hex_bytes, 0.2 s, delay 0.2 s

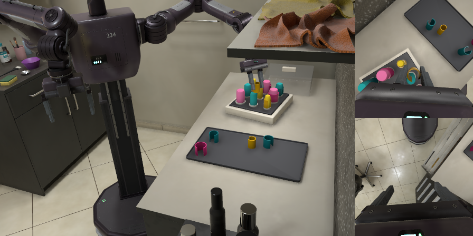R -363 452 875, 0 100 0, 97 0 24, 110. L 299 619 1321, 12 92 -37, -96 0 -29, 32. Base. Camera 780, -4 49 87, 100 9 0

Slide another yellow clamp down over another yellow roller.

8008008008008008000006BB6E679F800800800BD3800800800
